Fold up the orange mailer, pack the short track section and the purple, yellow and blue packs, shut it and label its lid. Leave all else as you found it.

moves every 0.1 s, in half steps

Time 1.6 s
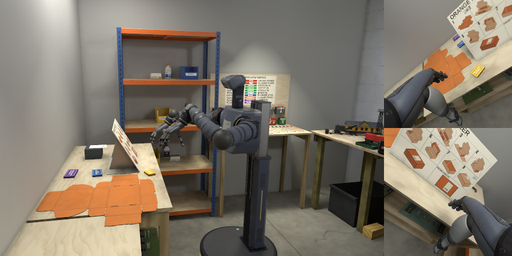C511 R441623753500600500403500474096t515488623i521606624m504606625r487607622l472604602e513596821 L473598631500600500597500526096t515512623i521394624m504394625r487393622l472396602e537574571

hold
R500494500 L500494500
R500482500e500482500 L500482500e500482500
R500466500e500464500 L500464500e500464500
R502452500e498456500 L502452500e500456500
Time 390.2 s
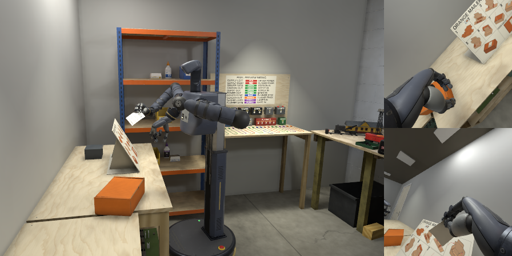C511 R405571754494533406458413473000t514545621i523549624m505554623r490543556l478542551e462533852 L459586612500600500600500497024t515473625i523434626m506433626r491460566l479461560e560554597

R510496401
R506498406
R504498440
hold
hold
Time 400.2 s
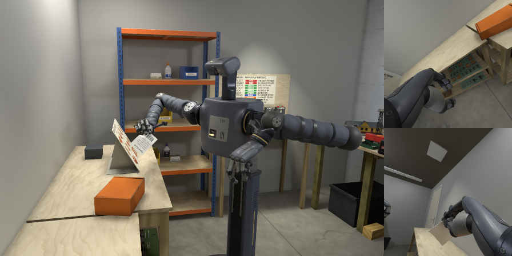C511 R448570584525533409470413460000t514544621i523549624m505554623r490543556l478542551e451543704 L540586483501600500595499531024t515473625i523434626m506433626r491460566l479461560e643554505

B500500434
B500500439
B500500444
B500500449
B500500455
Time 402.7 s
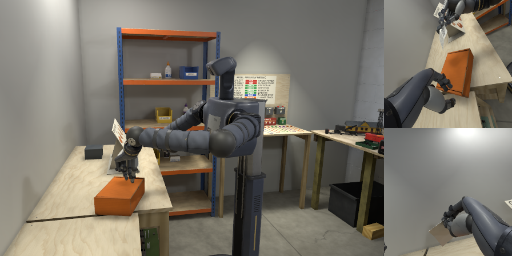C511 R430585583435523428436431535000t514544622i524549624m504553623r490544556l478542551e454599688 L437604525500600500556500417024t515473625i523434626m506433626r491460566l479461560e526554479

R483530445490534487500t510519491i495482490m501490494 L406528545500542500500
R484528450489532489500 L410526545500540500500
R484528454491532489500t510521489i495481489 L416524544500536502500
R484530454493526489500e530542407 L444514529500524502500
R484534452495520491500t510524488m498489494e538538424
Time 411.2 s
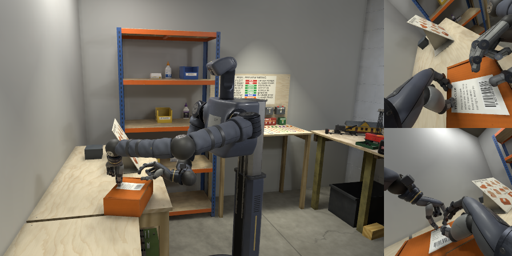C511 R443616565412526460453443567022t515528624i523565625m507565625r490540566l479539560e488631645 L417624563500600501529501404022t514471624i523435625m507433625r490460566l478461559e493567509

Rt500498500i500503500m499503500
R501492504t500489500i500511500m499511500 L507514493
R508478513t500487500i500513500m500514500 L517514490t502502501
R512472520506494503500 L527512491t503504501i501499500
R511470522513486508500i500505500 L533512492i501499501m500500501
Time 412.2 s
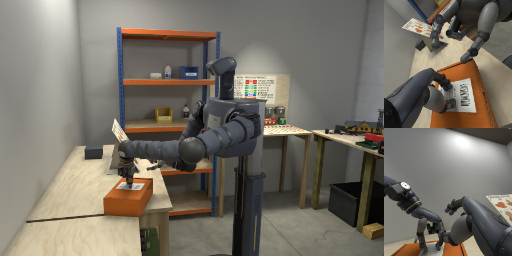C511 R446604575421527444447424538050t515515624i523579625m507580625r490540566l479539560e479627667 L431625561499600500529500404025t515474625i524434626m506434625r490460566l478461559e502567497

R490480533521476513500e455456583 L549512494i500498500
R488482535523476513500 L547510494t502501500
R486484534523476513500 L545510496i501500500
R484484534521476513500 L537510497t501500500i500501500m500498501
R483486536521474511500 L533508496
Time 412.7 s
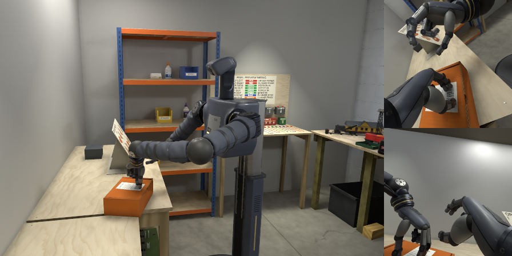C511 R443599584432531433451413509050t515515624i523579625m507580625r490540566l479539560e468612690 L442625560499600500529500404025t516474625i524434625m506434625r490460566l478461559e509565491

R481488536523474511500 L523508497
R480490534523476513500 Lt500499500
R478490533521476513500 Lt499498500
R476492533521474513500
R476492533523474511500 Lt498498500
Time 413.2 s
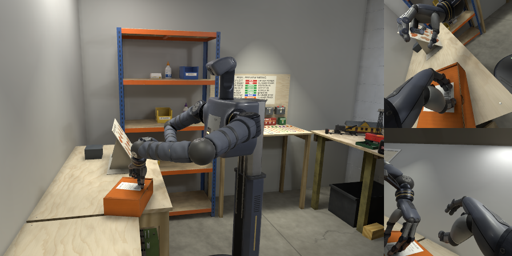C511 R438597594446539426463409479050t515515624i523579625m507580625r490540566l479539560e465588711 L444625560500600501529501404024t516473625i523434626m506434625r490460566l478461559e511565489

R476492533523476511500 Lt498499499
R476494531521478513500 Lt498499499
R476496531519478510500 Li501499499
R476496531511486505500 Lt501500500m500497501
R476496531504494502500
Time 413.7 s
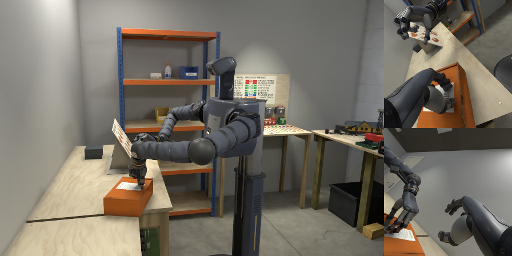C511 R432595603455547424476412460050t515515624i523579625m507580625r490540566l479539560e469569723 L444625560500600501529501404024t515472624i524434625m506434625r490460566l478461559e511565489

R483498522 Li500500501
R493500507500500500500 Lm501497501
hold
R500500498
R500500500
Li499500500
L502502498t500506500i499494500m500491501
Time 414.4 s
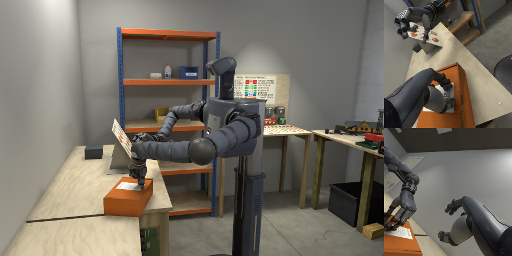C511 R430595605455547424476412460050t515515624i523579625m507580625r490540566l479539560e471567724 L444625560500600501529501404024t515472624i524433626m507433625r490460566l478461559e511565489

L502484498t500515500i499483499m500481500
L502460486498494500500t500517500i499478499m500475500
L502438450500476500500t500513500i500487499m500487499
L510428417500460500500i501496500m500498500e565448452
L531434401500454500500m500505500
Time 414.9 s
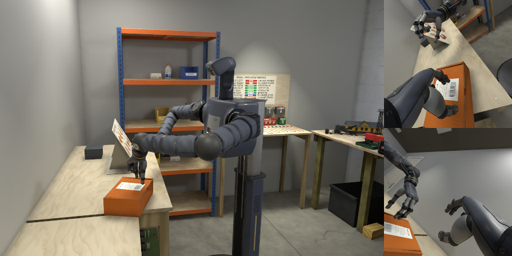C511 R430595605455547424476412460050t515515624i523579625m507580625r490540566l479539560e471567724 L445613550500600500544500410062t515490624i523414625m507412625r490460566l478461559e519557483

L551444400500454500500
L566454406500452500500i500501500
L576462413500452500500
L585470416500454498500e632480474
L591474419498454498500
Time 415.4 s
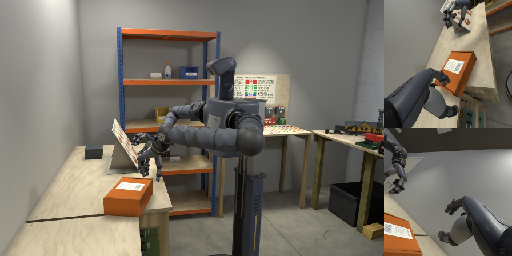C511 R430595605455547424476412460050t515515624i523579625m507580625r490540566l479539560e471567724 L463601524499600500579501439060t515491624i524415625m507415625r490460566l478461559e552550471

L595478421498454500500
L596482423500452500500
L596482423500452498500
L596482423500454498500
L596482425500454498500
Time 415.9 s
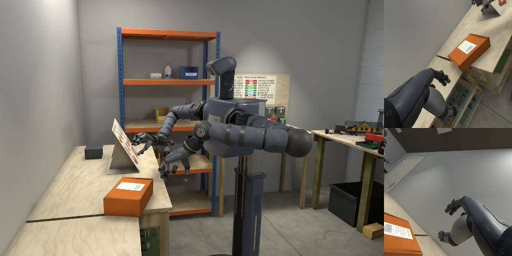C511 R430595604455547424476412460050t515515624i523579625m507580625r490540566l479539560e471567724 L490596502499600500598501480060t515491624i524416625m507415625r490460566l478461559e591553476

L585484434498460498500
L547492462498478498500e551518531
L512498487e511510505
hold
hold
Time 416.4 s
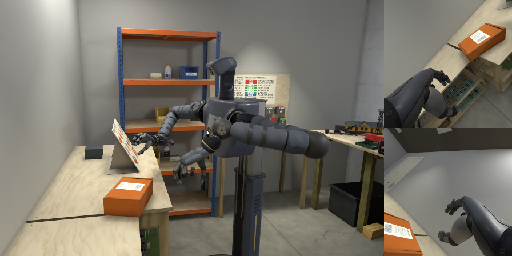C511 R430595604455547424476412460050t515515624i523579625m507580625r490540566l479539560e471567724 L501594493500600500600500499060t515491624i524416625m507416625r490460566l478461559e604556483

hold
hold
L502500500
hold
hold
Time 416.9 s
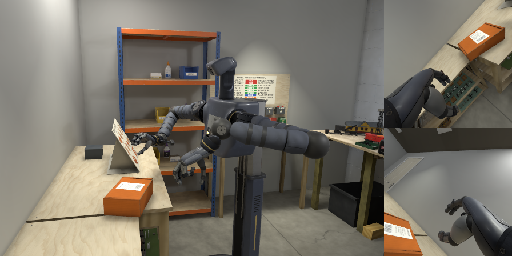C511 R430595604455547424476412460050t515515624i523579625m507580625r490540566l479539560e471567724 L501594494500600500600500499060t515491624i524416625m507416625r490460566l478461559e604556483

hold
hold
hold
hold
hold
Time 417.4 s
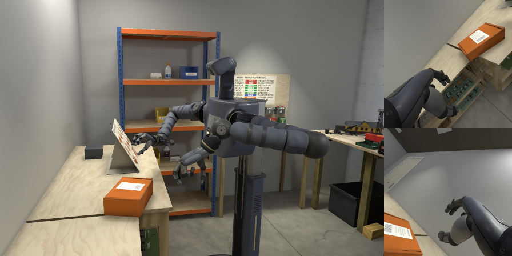C511 R430595605455547424476412460050t515515624i523579625m507580625r490540566l479539560e471567724 L501594494500600500600500499060t515491624i524416625m507416625r490460566l478461559e604556483

hold
hold
hold
hold
hold
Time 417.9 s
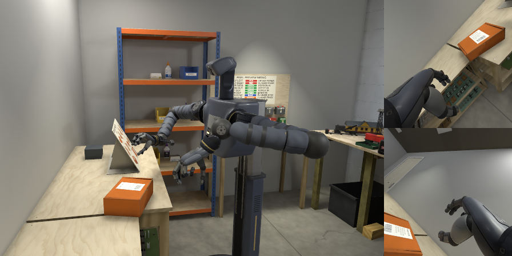C511 R430595605455547424476412460050t515515624i523579625m507580625r490540566l479539560e471567724 L501594494500600500600500499060t515491624i524416625m507416625r490460566l478461559e604556483

done
